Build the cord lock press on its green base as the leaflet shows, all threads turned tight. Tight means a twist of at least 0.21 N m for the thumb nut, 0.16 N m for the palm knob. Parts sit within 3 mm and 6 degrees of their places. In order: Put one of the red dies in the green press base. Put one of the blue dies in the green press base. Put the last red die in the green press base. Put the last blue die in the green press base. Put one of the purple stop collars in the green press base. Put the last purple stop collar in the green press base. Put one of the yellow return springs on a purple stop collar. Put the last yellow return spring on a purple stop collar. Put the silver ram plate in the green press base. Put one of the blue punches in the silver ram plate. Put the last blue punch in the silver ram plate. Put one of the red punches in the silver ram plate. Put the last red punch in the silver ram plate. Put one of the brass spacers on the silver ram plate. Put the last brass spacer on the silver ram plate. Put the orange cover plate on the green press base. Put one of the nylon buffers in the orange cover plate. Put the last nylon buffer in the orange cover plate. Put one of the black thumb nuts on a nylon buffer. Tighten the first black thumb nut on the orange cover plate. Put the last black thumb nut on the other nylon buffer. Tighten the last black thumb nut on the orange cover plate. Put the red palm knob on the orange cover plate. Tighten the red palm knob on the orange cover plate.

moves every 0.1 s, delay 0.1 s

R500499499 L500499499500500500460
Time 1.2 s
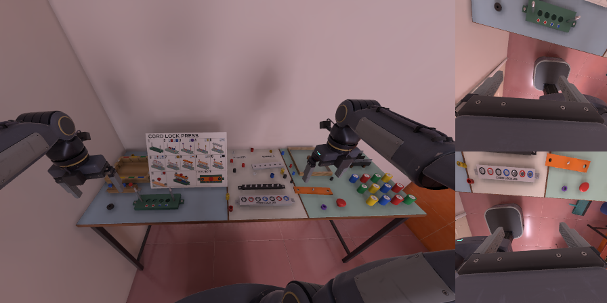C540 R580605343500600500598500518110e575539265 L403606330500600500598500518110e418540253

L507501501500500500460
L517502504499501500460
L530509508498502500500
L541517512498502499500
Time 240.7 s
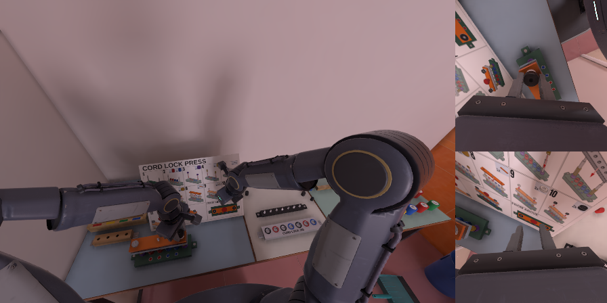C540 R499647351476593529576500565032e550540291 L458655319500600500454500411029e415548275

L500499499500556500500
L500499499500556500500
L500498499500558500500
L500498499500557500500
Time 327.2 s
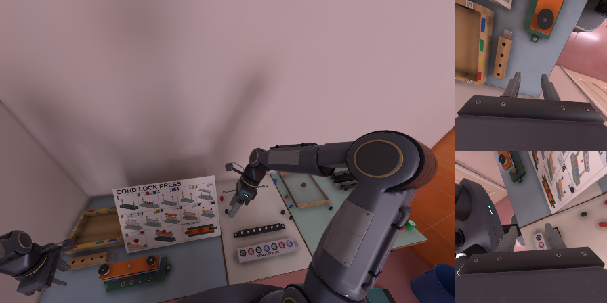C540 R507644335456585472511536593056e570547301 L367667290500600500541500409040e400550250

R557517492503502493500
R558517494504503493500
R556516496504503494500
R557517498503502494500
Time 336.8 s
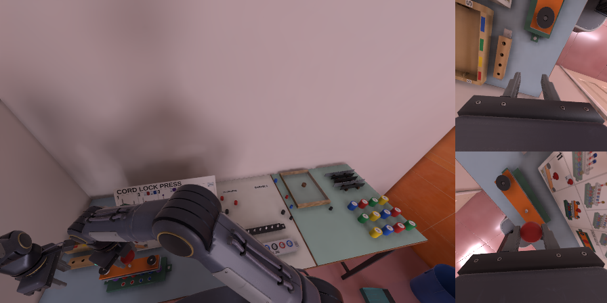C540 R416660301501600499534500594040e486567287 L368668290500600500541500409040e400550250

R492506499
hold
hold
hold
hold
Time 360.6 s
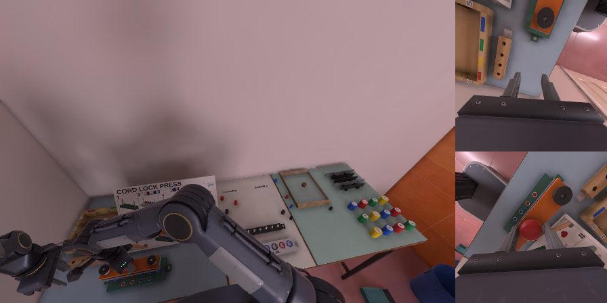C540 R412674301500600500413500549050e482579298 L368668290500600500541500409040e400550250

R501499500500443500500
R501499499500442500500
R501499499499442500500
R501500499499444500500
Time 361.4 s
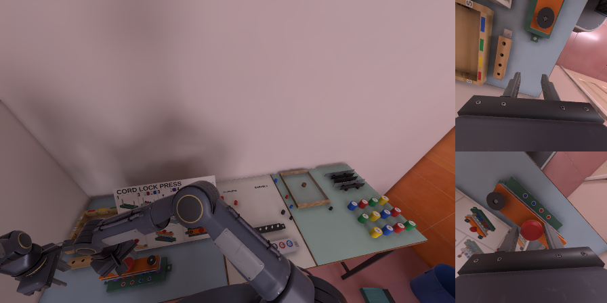C540 R412673301500600500451500413050e485586308 L368668290500600500541500409040e400550250

R501500499500493500460
hold
R501500500500501500460
hold
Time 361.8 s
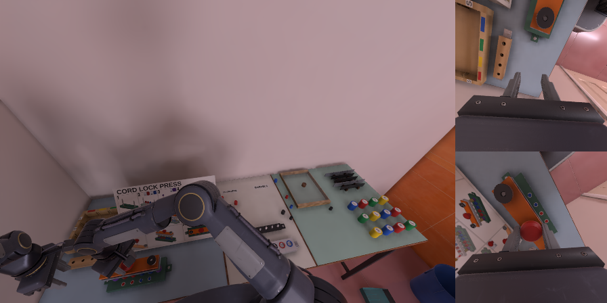C540 R412674301500600500468500405041e485587308 L368668290500600500541500409040e400550250

hold
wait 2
R501500500500512500500
R501500500501526500500
R501500500501541500500
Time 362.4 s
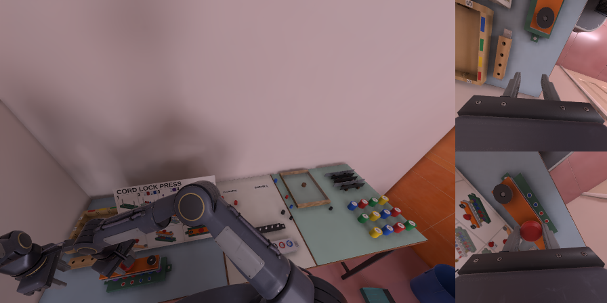C540 R412674301500600499462500407040e485587308 L368668290500600500541500409040e400550250

R501500500501551500500
R501500500501556500500
R501500500501557501500
R501500500501557501500
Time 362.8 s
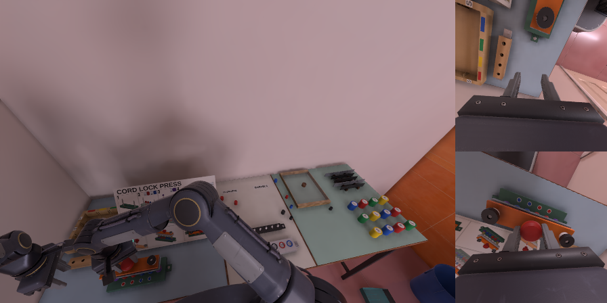C540 R412674301500600500413500451040e484584305 L368668290500600500541500409040e400550250

R501500500501557500500
R501500500501558500500
R501500500501559501500
R502500500501557501500
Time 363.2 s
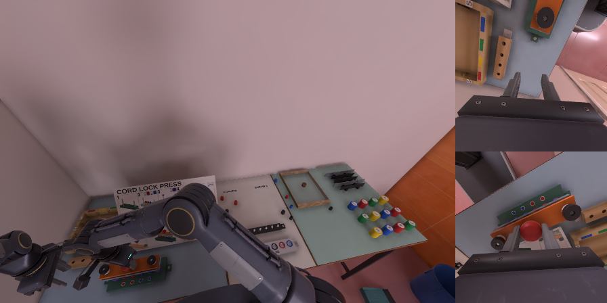C540 R412674301501600500404501529040e482581300 L368668290500600500541500409040e400550250

R502500500501556500500
R502500500501558500500
R502499500501557500500
R502499500501557500500
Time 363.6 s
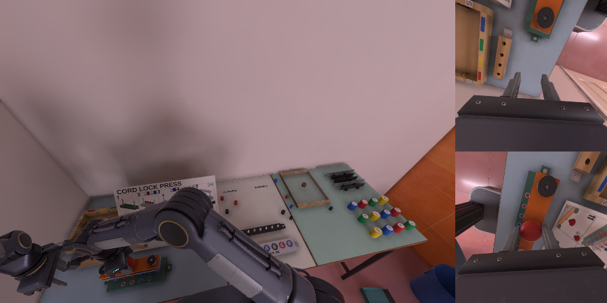C540 R412674301500600500454500589040e481578294 L368668290500600500541500409040e400550250

R502499500501557500500
R502499500500557500500
R502499500500556499500
R502499500500557499500
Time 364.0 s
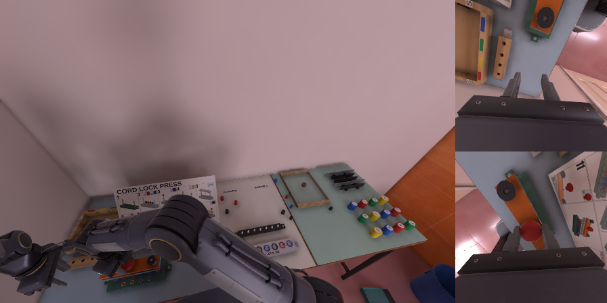C540 R412674301499600500533501594040e480576288 L368668290500600500541500409040e400550250

R502499500501557499500
R502499499501557499500
R502499499501557499500
R502499499501556499500
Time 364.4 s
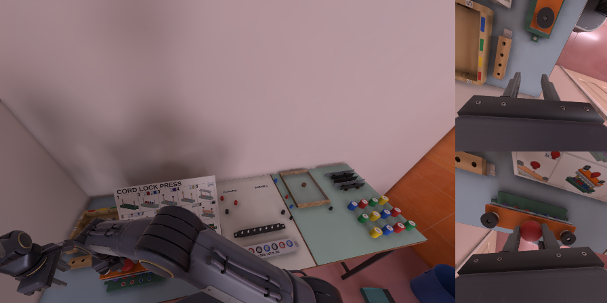C540 R412674301499600499591501541040e478576282 L368668290500600500541500409040e400550250

R501499499500556499500
R501499499500557500500
R501499499501556500500
R501499499501557500500
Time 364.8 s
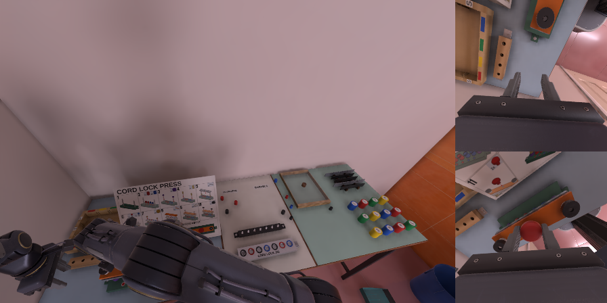C540 R412674301500600499593500462040e476577275 L368668290500600500541500409040e400550250

R501499499500557500500
R501499499500556500500e494508483
R501499500500554500500
R501498499501546500500
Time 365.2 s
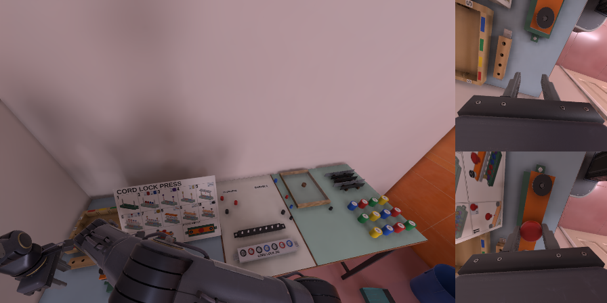C540 R412674301500600499537500407040e474578269 L368668290500600500541500409040e400550250

R501498499500535500510
R501499500500520500509
hold
hold
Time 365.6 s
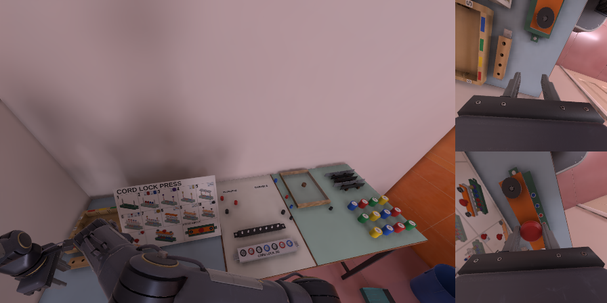C540 R412674301500600499486499401040e473580265 L368667290500600500541500409040e401550250

hold
hold
R501499499500498500500
R501499499500488500500
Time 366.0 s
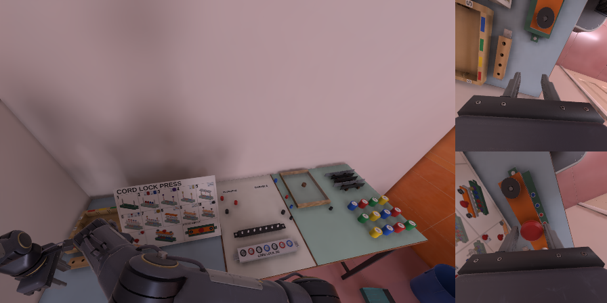C540 R412674301500600500485500401049e473580265 L368667290500600500541500409040e401550250

R501499499500475500500
R502500499500461500500
R502500500500451500500
R502499499500445500500
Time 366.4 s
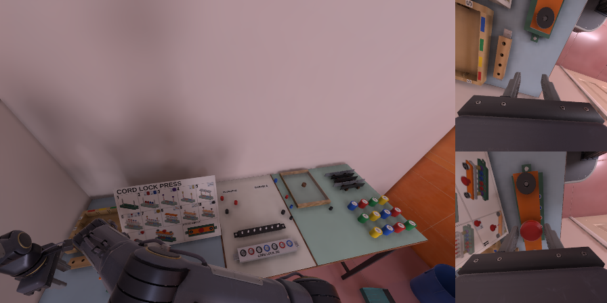C540 R412674301500600500526500403049e473579267 L368667290500600500541500409040e401550250

R501498499500445501500
R501499499500446501500
R501500500500445500500
R501499499500444500500
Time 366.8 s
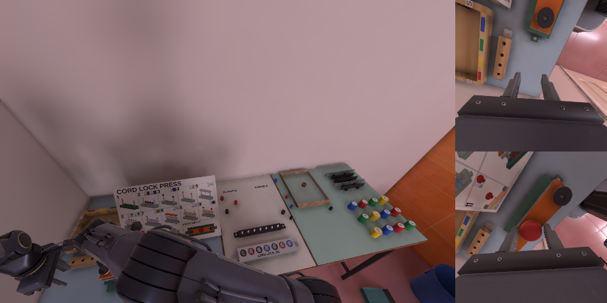C540 R412674301500600500587500450049e475577273 L368667290500600500541500409040e400550250

R501499499500445500500
R501499499500444500500
R502500500500445500500
R501499500500445500500
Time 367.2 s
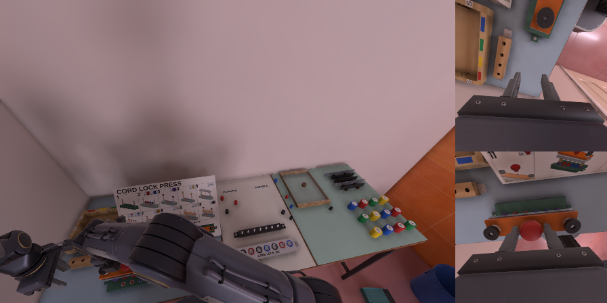C540 R412674301500600500596500527049e477576279 L368667290500600500541500409040e401550250

R501499499500446500500
R501499499500445500500e502502512
R502499499500445500500
R502499499500444500500
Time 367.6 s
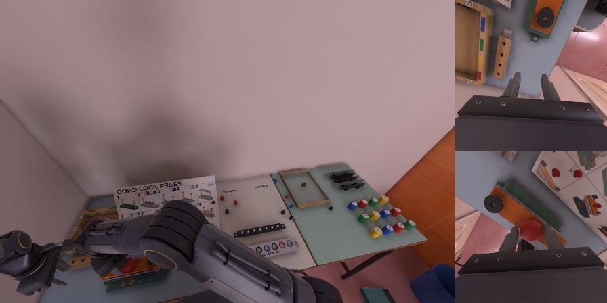C540 R412674301500600500550500586049e479576285 L368668290500600500541500409040e400550250

R501499499500444500500
R501500500500445500500
R501500500500446500500
R501499499500445500500
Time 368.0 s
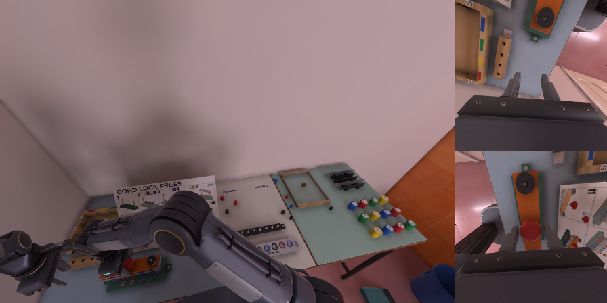C540 R412674301500600500474500597049e481577291 L368668290500600500541500409040e400550250

R501499499500445500500
R501499499500444500500
R501500499500445500500
R502500499500445500500
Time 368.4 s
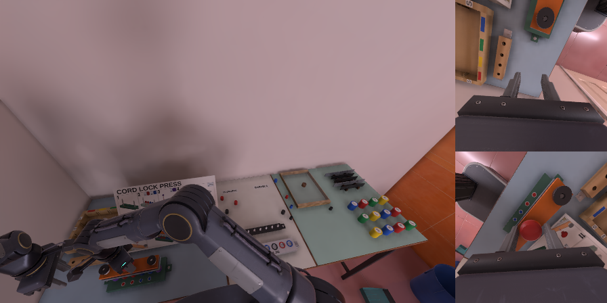C540 R412674301500600500414500550049e482579297 L368668290500600500541500409040e400550250

R502500499500446500500
R501499499500454500500
R501499499500466500460
R501499499500481500460
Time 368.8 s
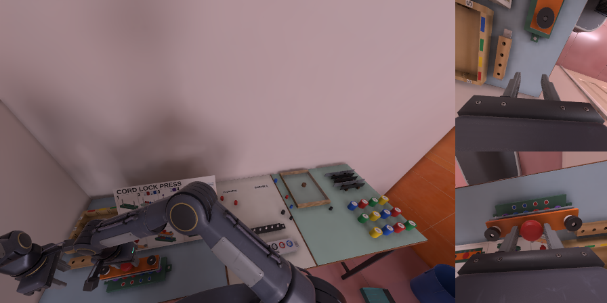C540 R412674301500600500402500482049e483582302 L368668290500600500541500409040e400550250

R501500499500493500460
R501500500500499500460
R501500500500500500490
R501500500500500500490
R501500500500500500490
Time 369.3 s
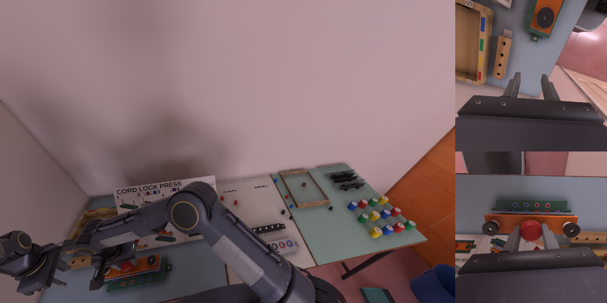C540 R412674301500600500404500471040e484583303 L368668290500600500541500409040e400550250

hold
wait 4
R501500500501512500500
R501500500501526500500
R501500500501540500500
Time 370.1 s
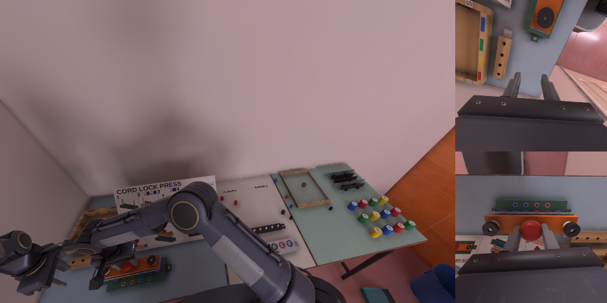C540 R412674301500600500403500477040e483583303 L368668290500600500541500409040e400550250

R501500500501549500500
R501500500501554500500
R502500500501556500500
R502500500501554500500
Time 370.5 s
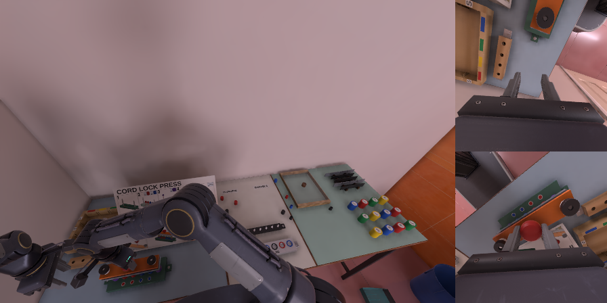C540 R412674301500600500408500540040e482580299 L368668290500600500541500409040e400550250

R502500500501556500500
R501500500501556500500
R501500500501556500500
R501500500501556500500
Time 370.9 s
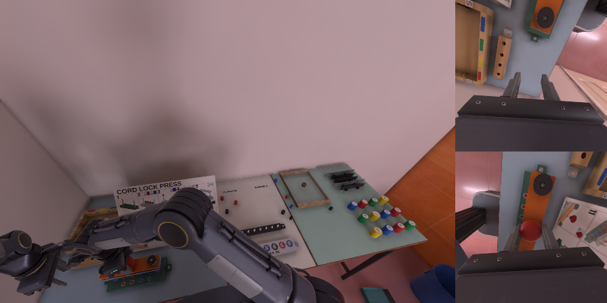C540 R412674301500600500461500592040e481578294 L368668290500600500541500409040e400550250

R501500500501555500500
R501500500500555500500
R501500500501555500500
R501500500501555499500
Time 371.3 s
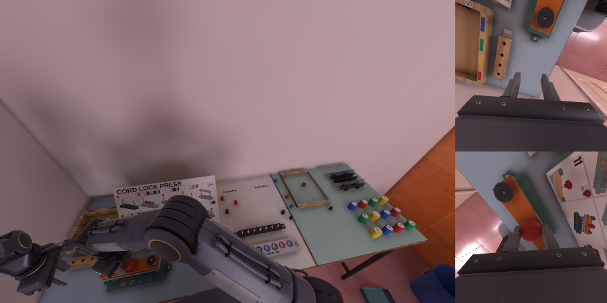C540 R412674301500600499538501593040e479577288 L368668290500600500541500409040e400550250

R501500499501554499500
R501500500501547499500
R501500500501537500500
R501500500501526500500
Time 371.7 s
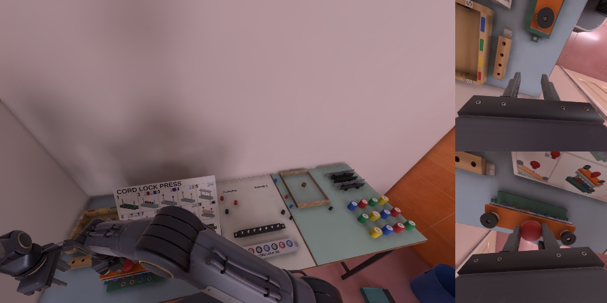C540 R412674301500600499590500544040e478576282 L368668290500600500541500409040e400550250

R501499500500520499500
R501499500500517499500
R501500499501517500500
R501500499501517500500
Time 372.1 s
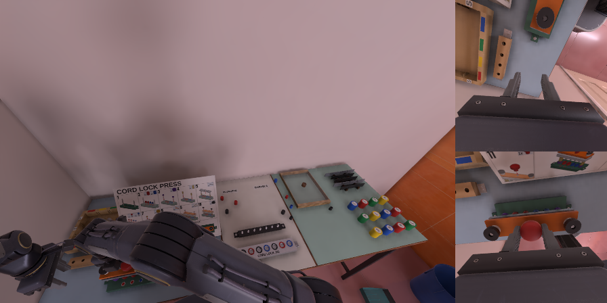C540 R412674301500600499599500513040e477576280 L368668290500600500541500409040e400550250

R501499499501516499500
R501499500500516499500
R501500500500517500500
R502500499501517500500
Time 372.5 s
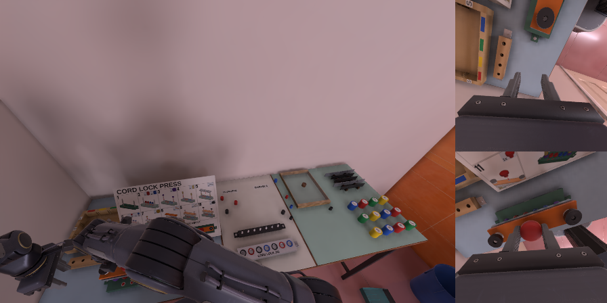C540 R412674301500600499599500490040e476577278 L368668290500600500541500409040e400550250

R502499499501516500500
R501499500500512500500
R501499499500496500500
hold
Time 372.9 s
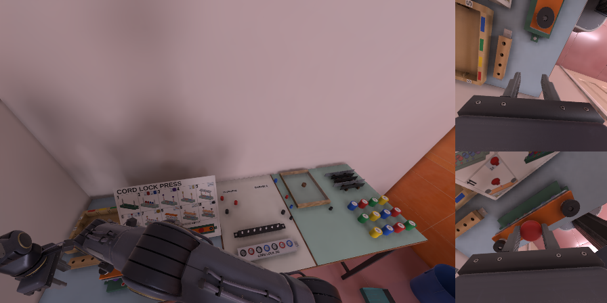C540 R412674301500600500595500469040e476577276 L368668290500600500541500409040e400550250

hold
hold
hold
R501499499500504500500
R501499499500510500500
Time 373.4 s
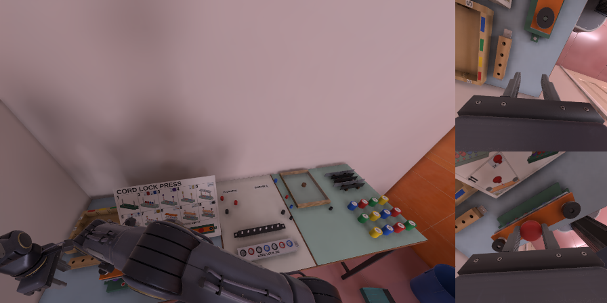C540 R412674301500600500597500475040e476576276 L368668290500600500541500409040e400550250

R501499499500514500500
R501499499500514500500
R501499499500509500500
hold
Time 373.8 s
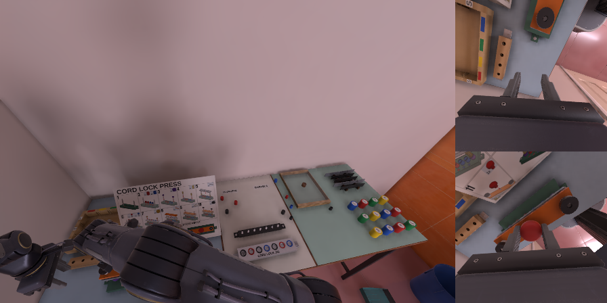C540 R412674301500600500592500461040e476577275 L368668290500600500541500409040e400550250

hold
R501499499500502500512
hold
hold
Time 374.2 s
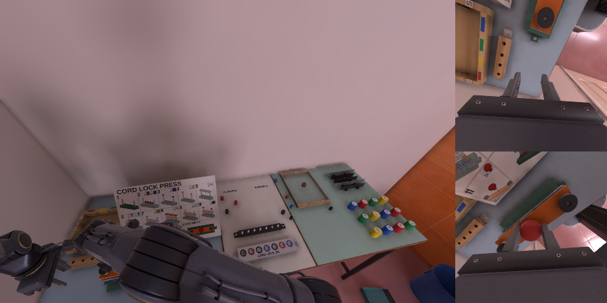C540 R412674301500600500591500458041e476577275 L368668290500600500541500409040e400550250

hold
hold
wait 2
R501488500 L497487495
R504477500 L493474491
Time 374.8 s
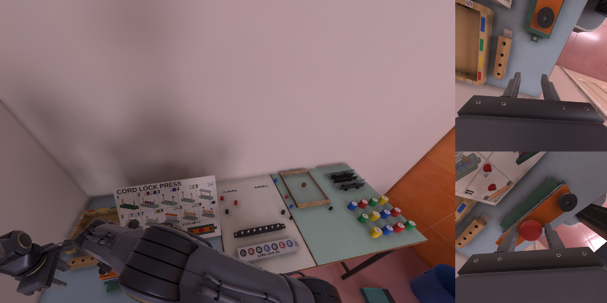C540 R412674301500600500590500457052e476577275 L368668290500600500541500409040e400550250

R516468500 L489460486
R530467501 L487452484
R541468503 L488451484
R547472503 L490458487
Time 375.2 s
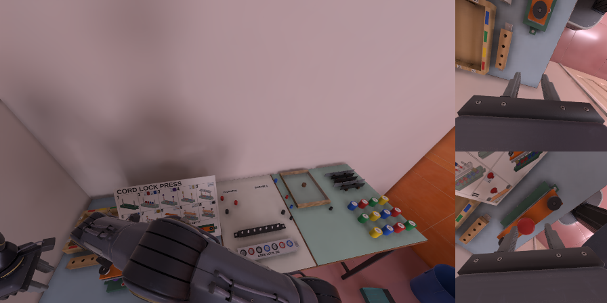C540 R418663301500600500590500457052e482567274 L363654285500600500541500409040e408545244

R549476503 L493474490
R550476503 L494486492
R550479503
R549481503
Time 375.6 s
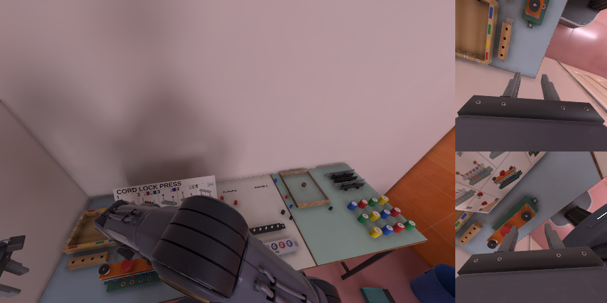C540 R437653303499600500590501457052e497552273 L359641281500600500541500409040e414542241

R545487503 L501499500
R538493502
R528500502
R518504501 L501500499
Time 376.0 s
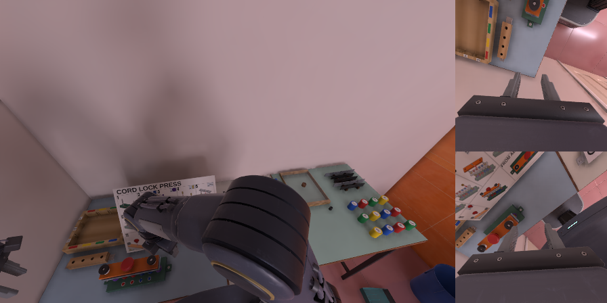C540 R455647304499600500590500457052e511543272 L359641281500600500541500409040e414542242

R509504500
hold
hold
hold
hold
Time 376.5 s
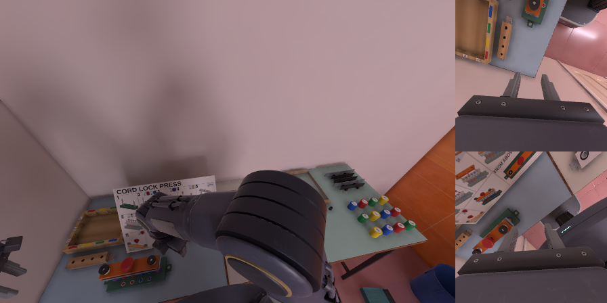C540 R460649304500600500590500457052e513542272 L359641281500600500541500409040e414542242

L502498500
hold
hold
L502499499
hold
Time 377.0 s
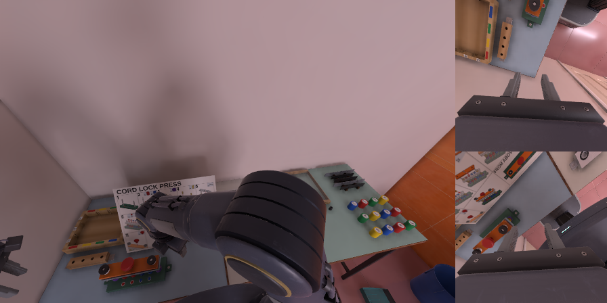C540 R460649304500600500590500457052e513542272 L359641281500600500541500409040e414542241

hold
hold
hold
hold
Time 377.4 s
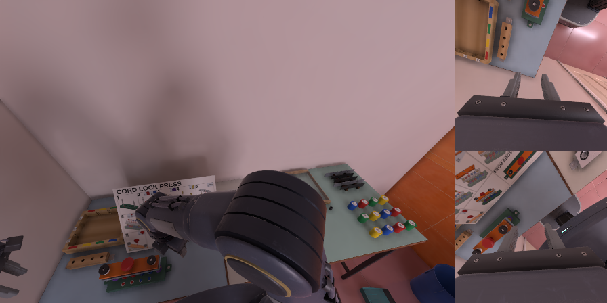C540 R460649304500600500590500457052e513542272 L359641281500600500541500409040e414542241

hold
hold
hold
hold
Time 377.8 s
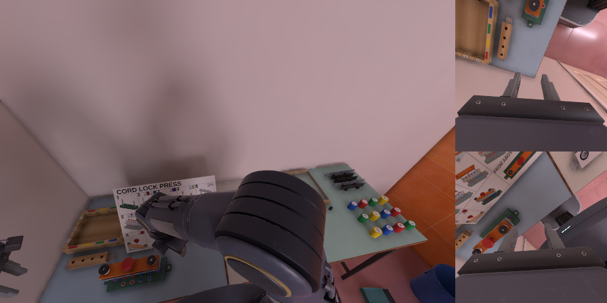C540 R460649304500600500590500457052e513542272 L359641281500600500541500409040e414542241

done
